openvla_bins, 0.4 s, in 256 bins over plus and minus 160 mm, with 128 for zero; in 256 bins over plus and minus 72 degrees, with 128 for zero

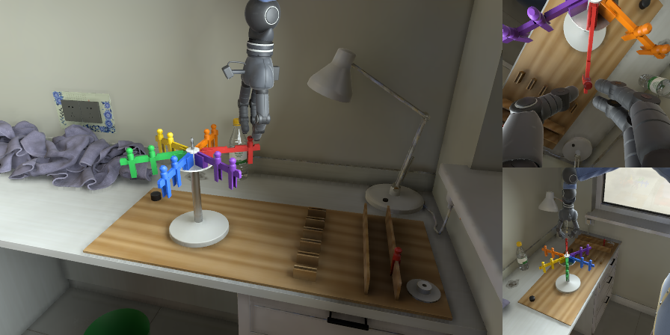R 7 -97 880, -7 88 46, -28 -46 84, 24, tips 0 -24 176, 15 23 178, -15 22 178. Base. Camera 558, -1 -91 -41

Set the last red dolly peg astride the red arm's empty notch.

182 130 87 128 114 119 40 128 128 128 128 128 128 128 128 128 128 128 128
